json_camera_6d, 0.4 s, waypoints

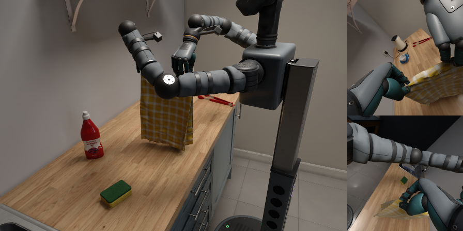R 52 -147 936, 3 90 43, -53 38 -76, 0, tips 16 35 125, 22 49 125, 8 50 127, -13 49 122, -28 49 109. L -106 -171 998, 5 88 48, -27 47 -84, 0, tips 14 -35 124, 21 -50 125, 2 -49 126, -13 -47 122, -28 -49 109. Camera 639, -4 -89 -45
{"right": {"position": [0.052, -0.147, 0.936], "rotation": [0.850, 0.203, -0.486, -0.526, 0.385, -0.758], "gripper": 0.000, "thumb": [0.016, 0.035, 0.125], "index": [0.022, 0.049, 0.125], "middle": [0.008, 0.050, 0.127], "ring": [-0.013, 0.049, 0.122], "little": [-0.028, 0.049, 0.109]}, "left": {"position": [-0.106, -0.171, 0.998], "rotation": [0.962, 0.089, -0.258, -0.269, 0.471, -0.840], "gripper": 0.000, "thumb": [0.014, -0.035, 0.124], "index": [0.021, -0.050, 0.125], "middle": [0.002, -0.049, 0.126], "ring": [-0.013, -0.047, 0.122], "little": [-0.028, -0.049, 0.109]}}

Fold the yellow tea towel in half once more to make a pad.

{"right": {"position": [0.059, -0.134, 0.961], "rotation": [0.850, 0.202, -0.487, -0.526, 0.386, -0.758], "gripper": 0.001, "thumb": [0.020, 0.072, 0.106], "index": [0.019, 0.029, 0.115], "middle": [0.005, 0.037, 0.120], "ring": [-0.013, 0.047, 0.121], "little": [-0.028, 0.049, 0.109]}, "left": {"position": [-0.099, -0.158, 1.023], "rotation": [0.962, 0.088, -0.258, -0.269, 0.471, -0.840], "gripper": 0.000, "thumb": [0.019, -0.070, 0.107], "index": [0.019, -0.028, 0.114], "middle": [0.005, -0.038, 0.120], "ring": [-0.013, -0.048, 0.122], "little": [-0.028, -0.049, 0.109]}}
